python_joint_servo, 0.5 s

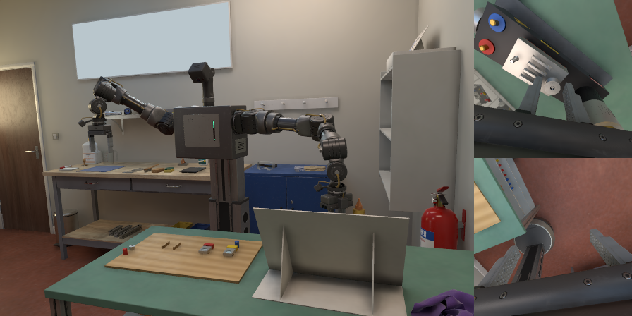R joints 141 46 -130 115 -76 30 151, 454 -365 390, 0 0 -100, 0 -100 0, 110. L joints 77 80 -95 64 -72 6 128, 364 731 118, 0 0 -100, -79 61 0, 34. Torso joints 869. Base. Camera 1630 1007 557, -87 -47 -14, -47 88 -4
right.servo_j([2.462, 0.801, -2.274, 2.009, -1.323, 0.522, 2.629])
right.gripper.move(0.110)
left.servo_j([1.342, 1.402, -1.665, 1.122, -1.261, 0.100, 2.227])
left.gripper.move(0.034)
torso.move(0.869)
base.move(0.000, 0.000, 0.000)

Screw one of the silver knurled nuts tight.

right.servo_j([2.462, 0.800, -2.274, 2.010, -1.323, 0.522, 2.631])
left.servo_j([1.275, 1.393, -1.573, 1.094, -1.286, 0.091, 2.855])
left.gripper.move(0.000)
